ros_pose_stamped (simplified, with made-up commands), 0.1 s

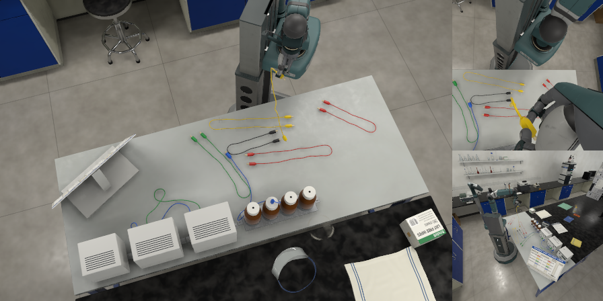R 101 -358 536, -7 -65 -75, 12 75 -66, 1, tips 17 35 105, 19 58 108, 6 45 62. Base. Camera 297 -1255 1943, -17 37 -91, 93 37 -3
pose: {position: {x: 0.1007, y: -0.3582, z: 0.5361}, orientation: {x: -0.069, y: -0.934, z: 0.350, w: 0.013}}
gripper: {position: 0.0015}
thumb: {thumb_x: 0.0170, thumb_y: 0.0351, thumb_z: 0.1055}
index: {index_x: 0.0189, index_y: 0.0582, index_z: 0.1075}
middle: {middle_x: 0.0063, middle_y: 0.0451, middle_z: 0.0622}
base: {forward: 0.0000, left: 0.0000, turn_left: 0.000}

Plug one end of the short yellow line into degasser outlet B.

pose: {position: {x: 0.0443, y: -0.3575, z: 0.5276}, orientation: {x: -0.140, y: -0.925, z: 0.352, w: 0.040}}
gripper: {position: 0.0000}
thumb: {thumb_x: 0.0193, thumb_y: 0.0538, thumb_z: 0.0949}
index: {index_x: 0.0221, index_y: 0.0396, index_z: 0.0941}
middle: {middle_x: 0.0063, middle_y: 0.0450, middle_z: 0.0629}
